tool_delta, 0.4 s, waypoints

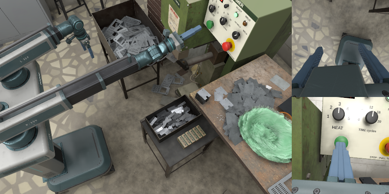R 217 683 755, 88 -26 39, 40 -1 -91, 0. L -416 983 900, 0 100 0, 66 0 -75, 80. Camera 2008, -4 87 49, 100 5 0

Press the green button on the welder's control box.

R495503525500500500500 L500500500
